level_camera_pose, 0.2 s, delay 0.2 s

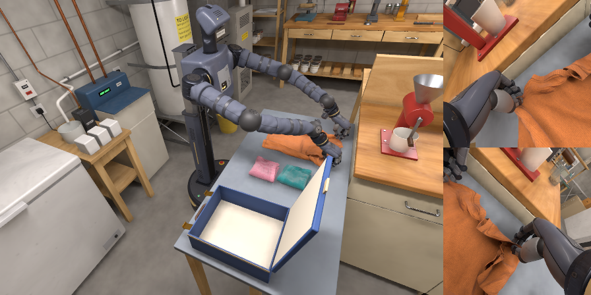R 467 830 824, 0 100 0, 95 0 -33, 2, tips 16 39 122, 21 56 124, 4 57 124, -13 53 122, -28 55 109. L 585 830 1009, 0 100 0, -84 0 54, 0, tips 15 -41 124, 21 -54 125, 4 -53 125, -12 -49 122, -28 -50 109. Base. Camera 854, -6 64 77, 100 9 0
R617707456500600500595500467002t500500500i500500500m500500500r500500500l500500500 L646707502500600500416500554000t500500500i500500500m500500500r500500500l500500500 B500500500

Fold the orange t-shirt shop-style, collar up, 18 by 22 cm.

R617709456500600500595500467000t504530484i499483492m500492496l500501500 L646709502t505465481i498522490m501510495r499501500
